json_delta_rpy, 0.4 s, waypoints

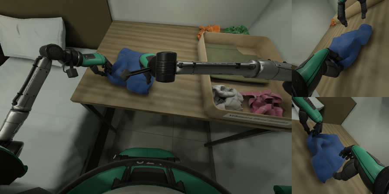R 468 20 871, 17 6 -98, 94 30 18, 63, tips 15 8 125, 21 86 126, 4 86 126, -13 86 122, -28 89 109. L 504 217 822, 8 -10 -99, -61 78 -13, 2, tips 16 -44 121, 22 -61 126, 5 -61 126, -12 -53 122, -27 -54 109. Base. Head 2 52. Camera 137 3 1254, 49 3 -87, 4 -100 -1

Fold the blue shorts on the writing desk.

{"right": {"position": {"x": -26.5, "y": 8.6, "z": -25.5}, "rotation": {"roll": 0.4, "pitch": -1.6, "yaw": -3.7}, "grip": 0.67, "thumb": {"thumb_x": 0.0, "thumb_y": -0.4, "thumb_z": 0.0}, "index": {"index_x": 0.0, "index_y": 1.1, "index_z": 0.0}, "middle": {"middle_x": 0.0, "middle_y": 0.2, "middle_z": 0.0}, "ring": {"ring_x": 0.0, "ring_y": 0.3, "ring_z": 0.0}, "little": {"little_x": 0.0, "little_y": 0.7, "little_z": 0.0}}, "left": {"position": {"x": -0.1, "y": 0.1, "z": 0.1}, "grip": 0.00, "thumb": {"thumb_x": 3.8, "thumb_y": -27.2, "thumb_z": -15.2}, "index": {"index_x": -2.3, "index_y": 21.2, "index_z": -9.2}, "middle": {"middle_x": 0.1, "middle_y": 13.6, "middle_z": -6.2}, "ring": {"ring_x": 0.1, "ring_y": -0.1, "ring_z": -0.3}, "little": {"little_x": 0.1, "little_y": 0.0, "little_z": 0.0}}, "base": {"forward": -0.2, "left": 0.0, "turn_left": 0.0}}
